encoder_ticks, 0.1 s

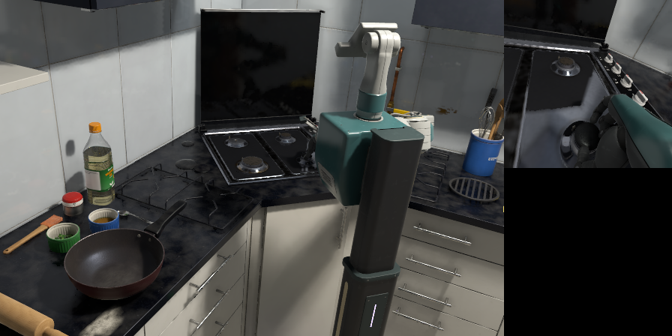R joints 70 43 -88 105 -150 71 -66, 605 -101 923, 21 30 -93, 83 -56 1, 25, tips 17 19 107, 17 74 108, 7 45 62, -11 43 55, -22 42 50. Torso joints 737. Base. Camera -1022 697 1751, 85 -29 -45, -30 -95 6
2842,2541,1045,3245,344,2860,1296,25,17,19,107,17,74,108,7,45,62,-11,43,55,-22,42,50,737,0,0,2048

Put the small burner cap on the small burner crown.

2842,2541,1045,3244,345,2860,1296,26,17,18,107,17,75,108,6,45,63,-11,43,55,-22,42,50,737,0,0,2048
